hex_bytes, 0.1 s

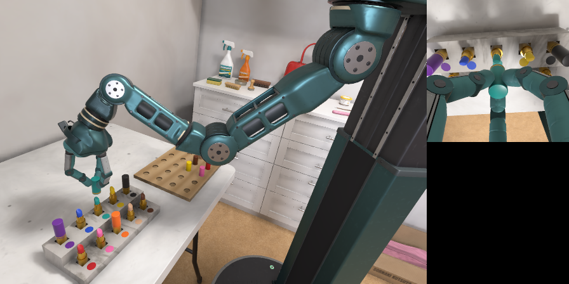R -254 388 472, 0 100 0, 86 -1 51, 14, tips 0 -14 151, 12 7 151, -15 9 152. Base. Camera 551, 6 46 89, 99 -12 0

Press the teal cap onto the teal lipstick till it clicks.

7FF7FC828800800800E78800800800800800800800800800800800800
